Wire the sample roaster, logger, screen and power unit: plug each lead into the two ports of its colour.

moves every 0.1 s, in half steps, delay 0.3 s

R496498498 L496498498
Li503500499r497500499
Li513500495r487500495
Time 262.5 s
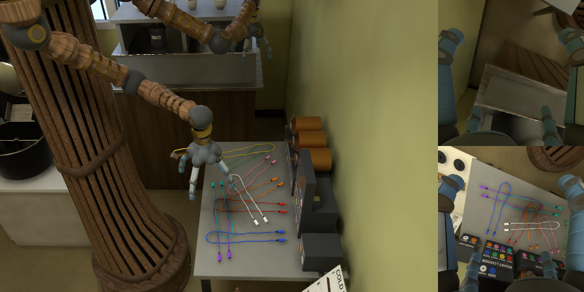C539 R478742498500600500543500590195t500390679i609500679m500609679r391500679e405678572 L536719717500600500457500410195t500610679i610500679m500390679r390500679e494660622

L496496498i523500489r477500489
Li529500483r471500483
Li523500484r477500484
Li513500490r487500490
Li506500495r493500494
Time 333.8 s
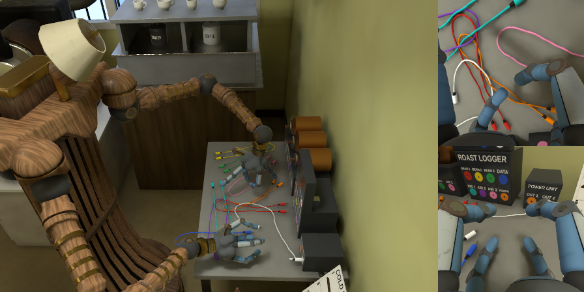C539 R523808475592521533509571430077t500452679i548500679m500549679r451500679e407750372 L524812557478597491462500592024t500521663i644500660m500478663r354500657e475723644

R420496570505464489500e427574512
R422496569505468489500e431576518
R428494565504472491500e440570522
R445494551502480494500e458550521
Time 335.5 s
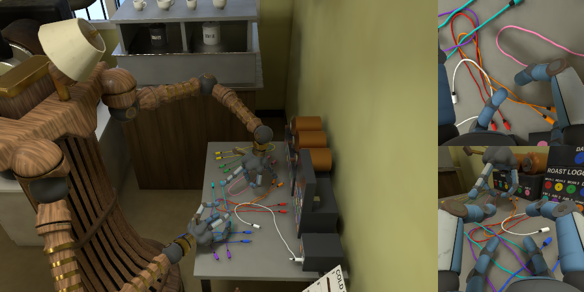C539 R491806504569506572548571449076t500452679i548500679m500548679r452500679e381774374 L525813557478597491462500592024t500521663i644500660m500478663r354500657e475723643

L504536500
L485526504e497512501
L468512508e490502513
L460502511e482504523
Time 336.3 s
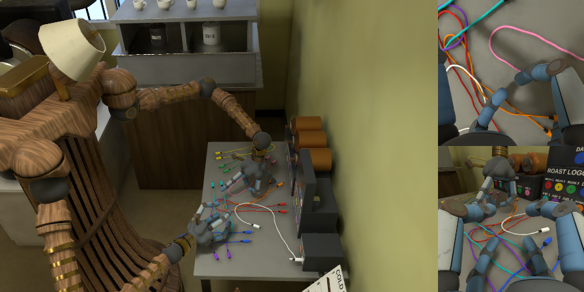C539 R491806504569506572548571449076t500452679i548500679m500548679r452500679e381774374 L522822559478597491462500592024t500521663i644500660m500478663r354500657e474728643

L470482509
L483470504
L496460498
L501456498
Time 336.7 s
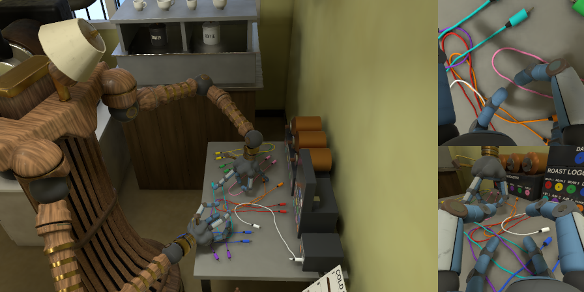C539 R491806504569506572548571449076t500452679i548500679m500548679r452500679e381774374 L514821562478597491462500592024t500521663i644500660m500478663r354500657e469727649

L499460497e504478500
L498470499e505482498
L498480499e503492499
Le503498497
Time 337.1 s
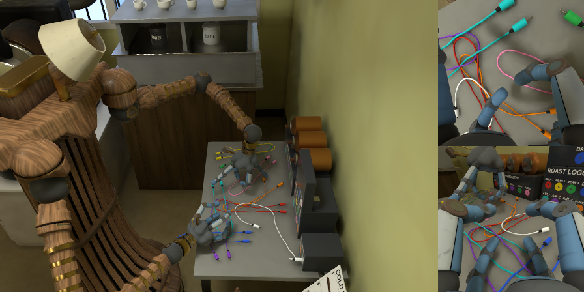C539 R491806504569506572548571449076t500452679i548500679m500548679r452500679e381774374 L513813562478597491462500592024t500521663i644500660m500478663r354500657e468724651

hold
hold
hold
hold
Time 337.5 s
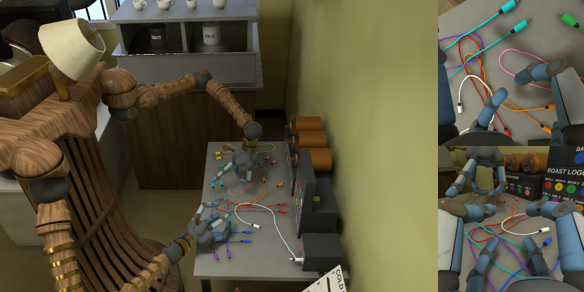C539 R491806504569506572548571449076t500452679i548500679m500548679r452500679e381774374 L513810562478597491462500592024t500521663i644500660m500478663r354500657e468721651

L496498498
hold
hold
L496498498
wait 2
R497498501499500497500 L511494505501496498500
L527492514502492496500
L551488529503480493500
L571484537505468489500e502482501
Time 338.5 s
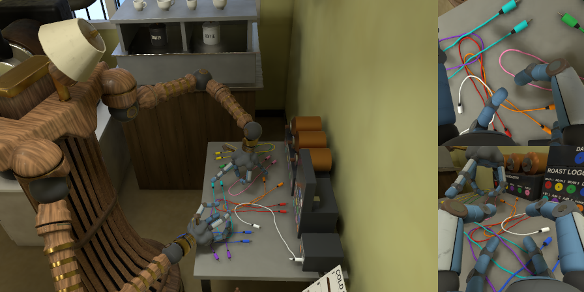C539 R491806504569506572548571449076t500452679i548500679m500548679r452500679e381774374 L513810562478597491461500592024t500521663i644500660m500478663r354500657e469721651

L583480545508458486500
L587480546512452483500
L589484547513452484500
L589488545513456484500e519484480
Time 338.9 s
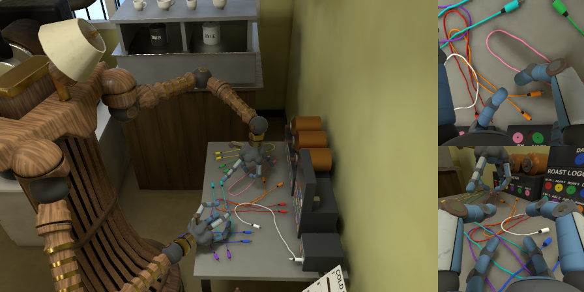C539 R491806505569505572549571448076t500452679i548500679m500548679r452500679e381775374 L526807569485598490445500583024t500521663i644500660m500478663r354500657e468719652

L584506543512466488500e524490474
L571524537508476492500
L541534520504488495500
L514532508
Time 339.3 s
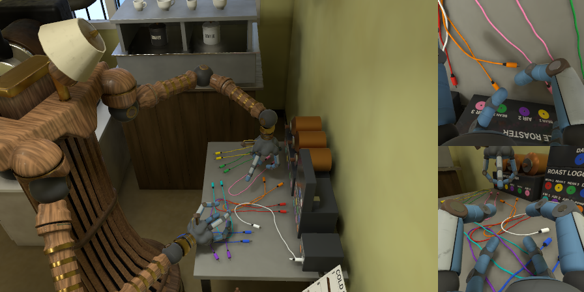C539 R491806505569505572549570448076t500452679i548500679m500548679r452500679e381775374 L547805579498600497420500560024t500521663i644500660m500478663r354500657e470715650

L498518499
hold
hold
hold
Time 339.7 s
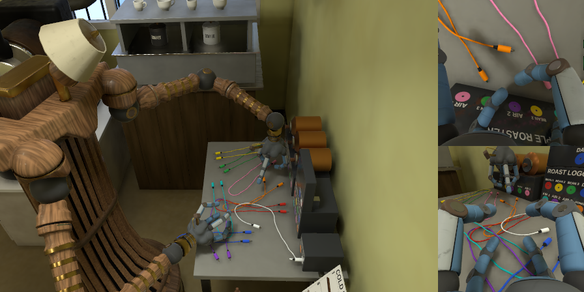C539 R491806505569505572549571448076t500452679i548500679m500548679r452500679e381775374 L555812584500600499415500553024t500521663i644500660m500478663r354500657e474718646

L490504498500492500500
L478512495500478500500
L468520493502460501500e494514504
L463526495502444501500e493512506
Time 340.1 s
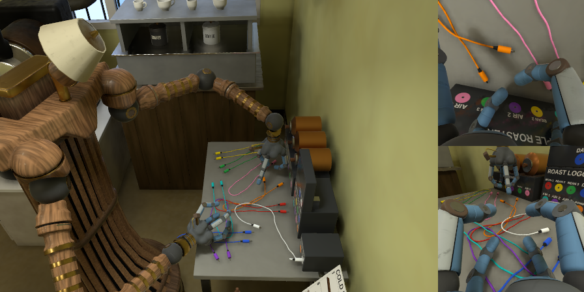C539 R491806505569505572549571448076t500452679i548500679m500548679r452500679e381775374 L555812584500600499415501553024t500521663i644500660m500478663r354500657e473718646

L466536494500438500500e491520507
L472542494500440500500
L480540496500462500500
L488536497500484500500
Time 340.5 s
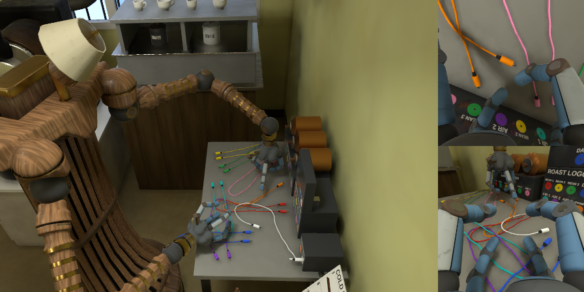C539 R491806505569505572549571448076t500452679i548500679m500548679r452500679e380775374 L548818583500600500402500522024t500521663i644500660m500478663r354500657e472720648

L493528497
L496518498
L498510499
L498506499
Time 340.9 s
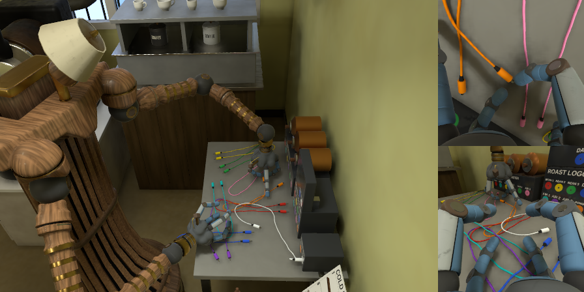C539 R491806505569505572549571448076t500452679i548500679m500548679r452500679e381775374 L545827582500600500400500497024t500521663i644500660m500478663r354500657e470726649

hold
hold
hold
Lt500495500i502500498m500505500
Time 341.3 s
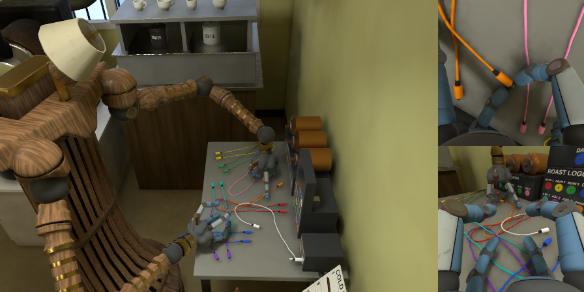C539 R491806505569505572549571448076t500452679i548500679m500548679r452500679e380775374 L545829582500600500400500497024t500521663i644500660m500478663r354500657e470729648

hold
Lt500495500m500505500
Lt500495500i503500497m500506500
Lt500495500m500505500
Lt500495500m500506500
Lt500500499m500502498
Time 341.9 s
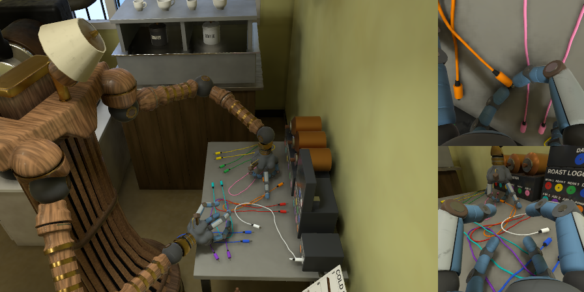C539 R491806505569505572549571448076t500452679i548500679m500548679r452500679e381775374 L545829582500600500400500498014t500517663i642500661m500483663r354500657e470729648

Lt500491492i502500498m500516487r504500504
Lt500482483i499500501m500528472r507500506
Lt500477478i495500504m500532465r507500506
Lt500480482i492500506m500527473r508500506
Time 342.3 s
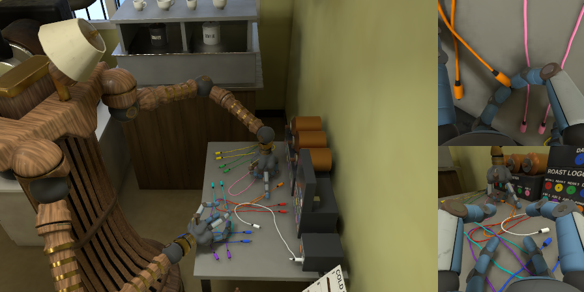C539 R491806505569505572549571448076t500452679i548500679m500548679r452500679e381775374 L545829582500600500400500498007t500513663i642500661m500486664r354500657e470729648

Lt500483486i490500507m500523479r508500506
Lt500487489i492500506m500519484r508500506
Lt500489491i492500505m500516487r508500505
Lt500486488i492500505m500521482r508500505
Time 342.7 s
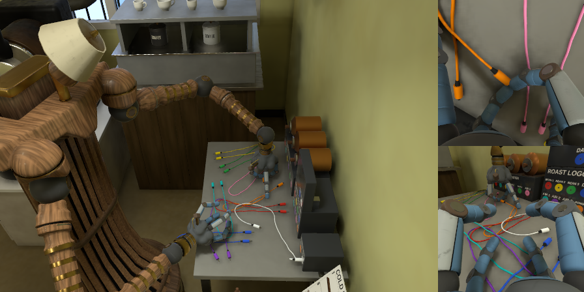C539 R491806505569505572549571448076t500452679i548500679m500548679r452500679e381775374 L545829582500600500400500498000t500510661i637500665m500491660r361500663e470729648

L498494499t500484485i495500503m500524478r508500505
L496488498t500481483i493500504m500527474r508500505
L496480498t500479480i494500504m500530470r508500505e505486498
L496470498t500481483i494500504m500526475r508500504e504480500
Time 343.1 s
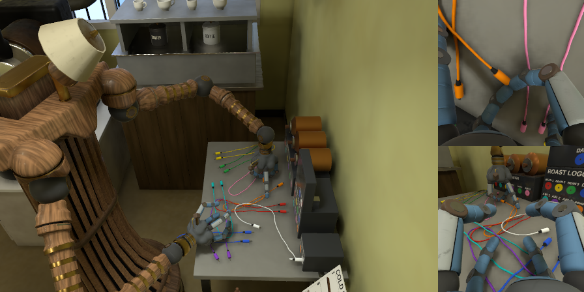C539 R491806505569505572549570448076t500452679i548500679m500548679r452500679e381775374 L545829582500600500400500498000t500510662i631500670m500491660r369500669e470729648

L495458496t500484486i494500503m500523480r508500504e504478500
L489444484502506501500t500487489i497500501m500518485r507500503e508470497
L482430466504514500500t500488490m500517486r505500502e515458491
L473428447507526499500i498500501e524454480
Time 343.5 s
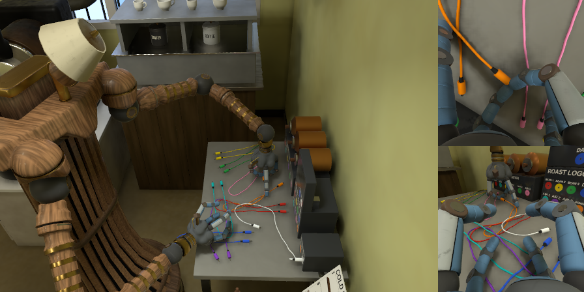C539 R491806505569505572549571448076t500452679i548500679m500548679r452500679e381775374 L545825582500600500400500498000t500510663i625500674m500492661r378500674e470726649

L462438427512540498500t500487489i497500501m500519484e536456463
L456446416513548499500t500484486m500522480e539460456
L454450410514552497500t500482483m500525476e541460450
L453452412513554495500t500484486i497500501m500522480e542460442
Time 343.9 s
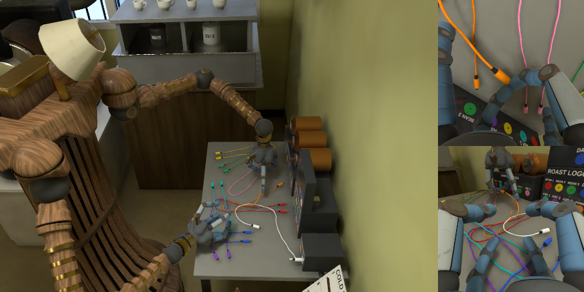C539 R491806505569505572549570448076t500452679i548500679m500548679r452500679e380775374 L541812575501600503400501508000t500510663i621500675m500492662r385500677e472717648

L451452411513552495500t500482483m500525476e537458444
L452456414511544496500t500479481m500528472e537462440
L454468415508536497500t500477478m500531467r499500500e535476439
L464484432503524497500i499500501r500499500e528494451
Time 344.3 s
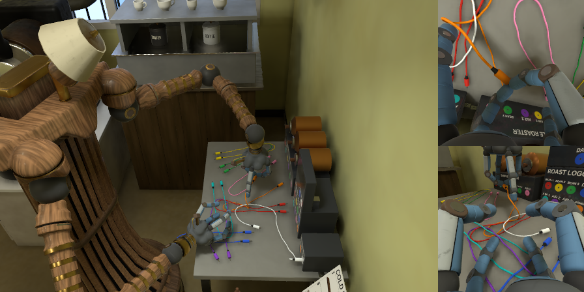C539 R491806505569505572549571448076t500452679i548500679m500548679r452500679e380775374 L532801556507599512411501546000t500510663i618500676m500492662r385500678e480707638

L477510462501510498500t500481481i495500502m500528473r504500501e517510470
Re502504501 L490518487t500484485i493500503m500523479r506500502
L496512498t500487488i495500502m500519484r505500502
Lt500488489i499500500m500518485r501500500
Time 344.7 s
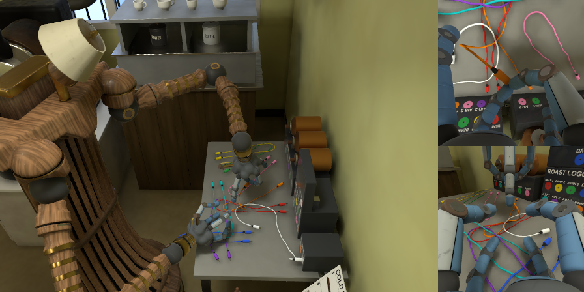C539 R491806504569505572549570448076t500452679i548500679m500548679r452500679e380774375 L523794539514598515427500569000t500509663i616500677m500491662r385500677e487701627

Li503500499r497500499
hold
Li504500498r496500499
Rt500504500i496500500m500496500r504500500
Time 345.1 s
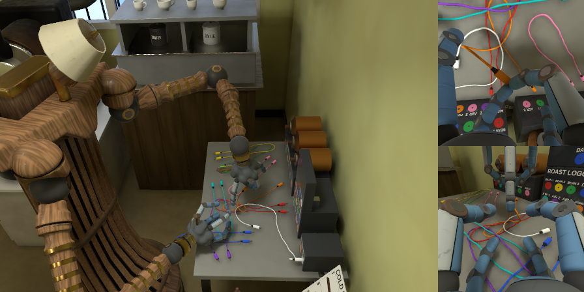C539 R491806504569505572549571448076t500452679i548500679m500548679r452500679e380775374 L523797537514598515428500569000t500509663i610500679m500492662r390500679e488703625

R504498506t500506500i494500500m500494500r506500500
R509494515t500506500m500494500r506500500
R519490526t500506500i494500500m500494500r506500500
R531488535t500506500i494500500m500494500r506500500
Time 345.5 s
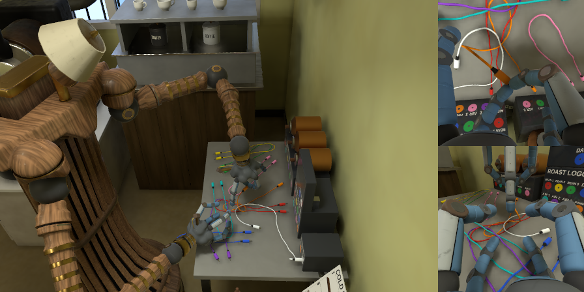C539 R491806505569505572549571448072t500454679i546500679m500546679r454500679e380775374 L522797537514598515428500569000t500509663i614500677m500492662r385500678e488703625

R537488540t500506500i494500500m500494500r506500500
R538486543501500498500t500506500i494500500m500494500r506500500
R536486542t500506500i494500500m500494500r506500500
R536486544t500506500i494500500m500494500r506500500
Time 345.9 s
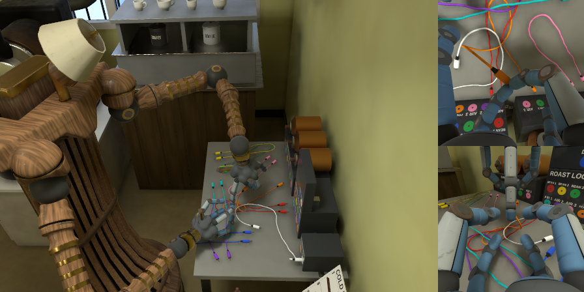C539 R497804511569505572549571449057t500462679i539500679m500539679r461500679e389774377 L522797537514598515428500569000t500509663i615500677m500492662r385500678e488703625

R536486542500502500500t500506500i494500500m500494500r506500500
R536486542t500506500i494500500m500494500r506500500
R536486537t500506499i494500499m500494499r506500499
R532486536t500506499i494500499m500493499r507500499
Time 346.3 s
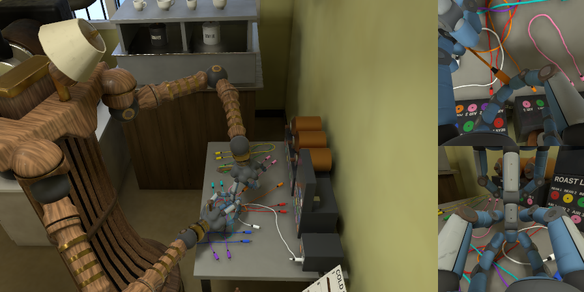C539 R506801520569504572549571449043t500469679i532500679m500532679r468500679e402772383 L522797537514598515428500569000t500509663i615500677m500492662r385500678e488703625

R525488528t500505500i494500500m500494500r506500500
R517490521t500504500i495500500m500495500r505500500
R512492512t500504500i495500500m500495500r505500500
R507494509t500505500i494500500m500494500r506500500
